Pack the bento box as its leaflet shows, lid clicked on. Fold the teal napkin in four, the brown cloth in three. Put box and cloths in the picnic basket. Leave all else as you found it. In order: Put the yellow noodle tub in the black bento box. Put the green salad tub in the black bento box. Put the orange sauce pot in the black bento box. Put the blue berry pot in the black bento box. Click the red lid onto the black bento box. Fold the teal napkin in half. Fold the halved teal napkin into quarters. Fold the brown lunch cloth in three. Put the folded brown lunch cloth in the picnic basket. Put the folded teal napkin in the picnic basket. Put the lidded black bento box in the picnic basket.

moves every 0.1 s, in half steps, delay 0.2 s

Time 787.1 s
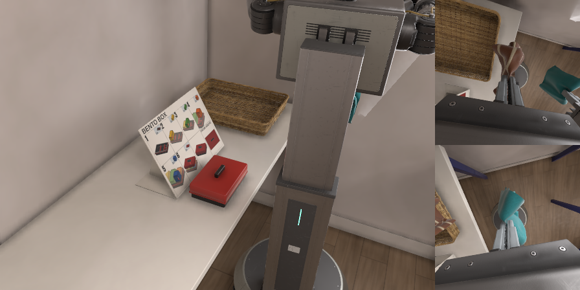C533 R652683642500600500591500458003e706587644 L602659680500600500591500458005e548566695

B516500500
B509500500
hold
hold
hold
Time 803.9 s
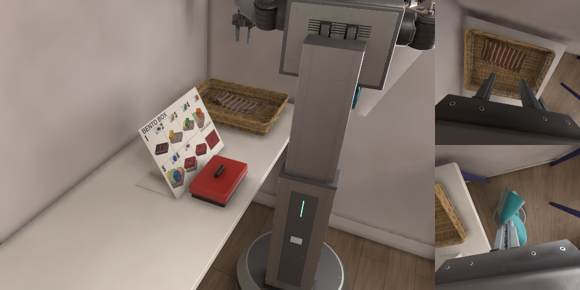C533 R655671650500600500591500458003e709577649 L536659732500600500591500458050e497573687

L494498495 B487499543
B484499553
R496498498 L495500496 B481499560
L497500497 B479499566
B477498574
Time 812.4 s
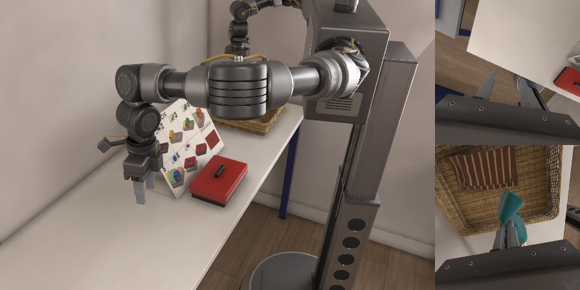C533 R527684688500600500591500458003e582589692 L460659433500600500523500597050e511574405

hold
R500500500
hold
hold
hold
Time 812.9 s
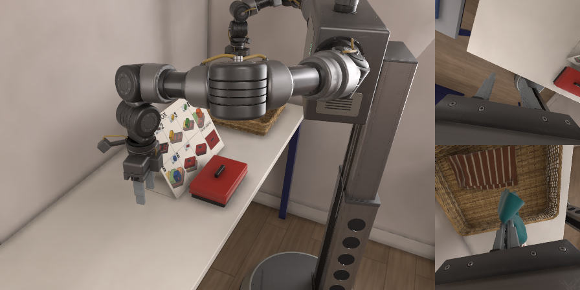C533 R527684688500600500591500458003e582589692 L460659433500600500523500597050e511574405

hold
hold
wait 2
R500502500
R500518500
R500540500
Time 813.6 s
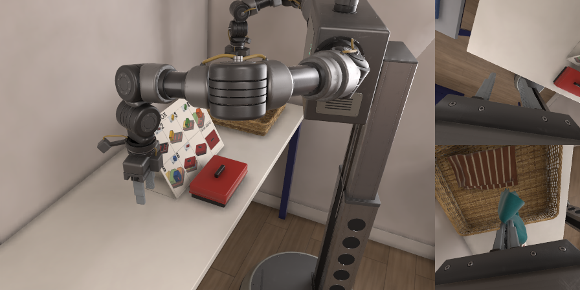C533 R527684688500600500591500458003e582589692 L460659433500600500523500597050e511574405

R500572500
R502596501
R502610501
R505610498
R526596488
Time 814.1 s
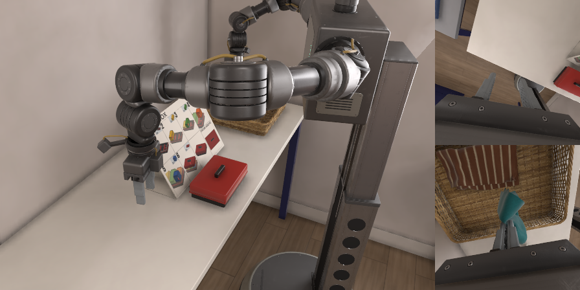C533 R527702688501600500591499458003e576596691 L460659433500600500523500597050e511574405

R553582476
R575570466
R581564463
R581564463e539536502
R579566464
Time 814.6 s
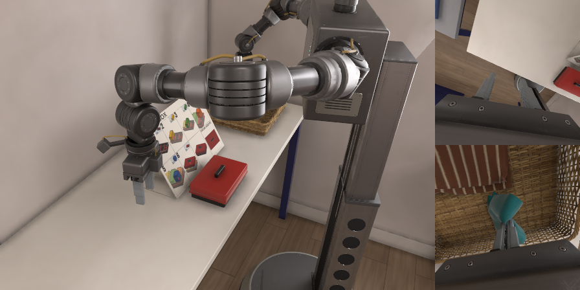C533 R539722683500600500591500458003e578604691 L460659433500600500523500597050e511574405

R576568465
R571564466
R559554472
R545538479
R524520487
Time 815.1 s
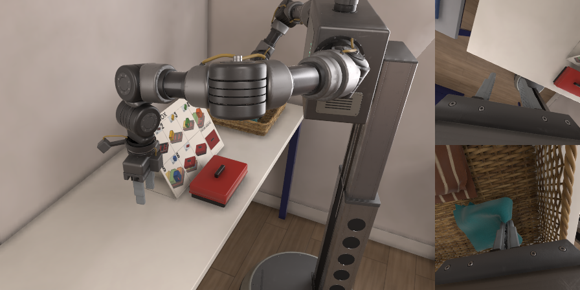C533 R555736675500600500591500458003e583611690 L460659434500600500523500597050e511574405

hold
hold
R500500500
hold
R500500500500500500524
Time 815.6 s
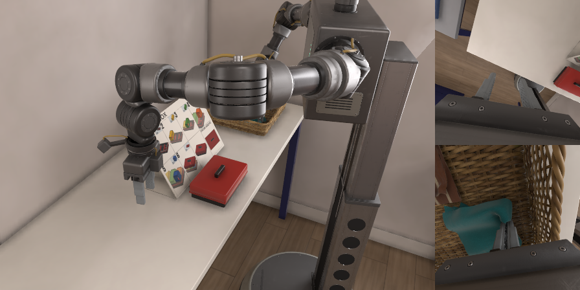C533 R560740673500600500591500458003e584614690 L460659433500600500523500597050e511574405

hold
hold
hold
hold
hold
R503490499
